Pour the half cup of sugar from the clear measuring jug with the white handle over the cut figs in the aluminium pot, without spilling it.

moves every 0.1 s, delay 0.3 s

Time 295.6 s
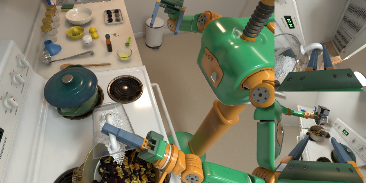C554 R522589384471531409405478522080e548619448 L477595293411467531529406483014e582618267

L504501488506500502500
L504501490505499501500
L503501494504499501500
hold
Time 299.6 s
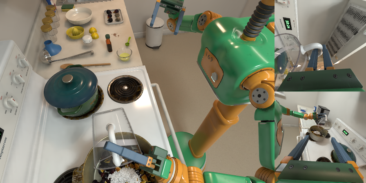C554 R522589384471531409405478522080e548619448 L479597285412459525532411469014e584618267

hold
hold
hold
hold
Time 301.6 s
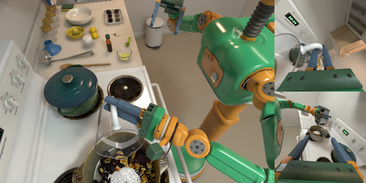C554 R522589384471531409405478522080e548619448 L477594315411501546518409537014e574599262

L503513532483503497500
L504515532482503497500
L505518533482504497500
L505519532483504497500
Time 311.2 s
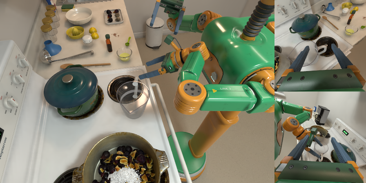C554 R522589385471531409405478522080e548619448 L505631377423559524537510592080e533593313

hold
hold
hold
hold
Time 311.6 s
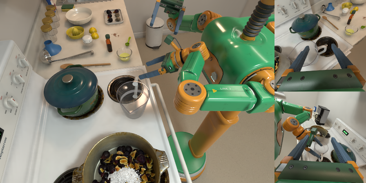C554 R522589385471531409405478522080e548619448 L505631377423559524537510592080e533593313

hold
hold
hold
hold
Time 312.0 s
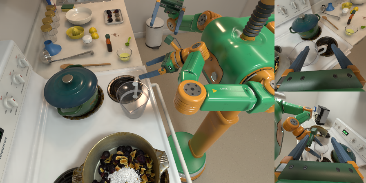C554 R522589385471531409405478522080e548619448 L505631377423559524537510592080e533593313

hold
hold
hold
hold
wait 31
done
